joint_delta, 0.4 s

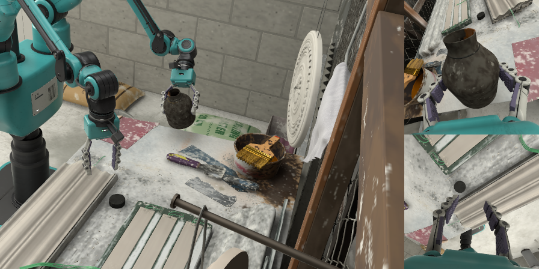R joints 28 43 116 0 90 -162, 595 -474 162, 0 0 -100, -71 -70 0, 64. L joints -1 51 140 53 78 82, 669 -35 124, 19 -78 -59, -97 -6 -23, 98. Torso joints 158. Camera 1082 -1419 994, -18 81 -55, 95 30 12

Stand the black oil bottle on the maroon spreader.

L497544594595684496490
